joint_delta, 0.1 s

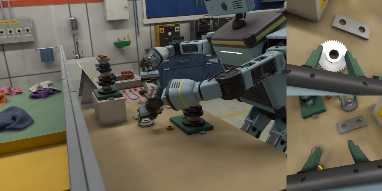R joints 115 72 -97 102 -51 57 -69, 495 -285 113, 9 70 -70, 99 -13 0, 66. L joints 103 13 -91 60 -65 45 -52, 625 -57 30, 8 -71 -70, -99 -12 0, 56. Torso joints 392. Base. Camera 969 1089 475, -28 -92 -26, -95 31 -8

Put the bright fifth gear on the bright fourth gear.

R481500504403535559404500 L501500500500500500501500
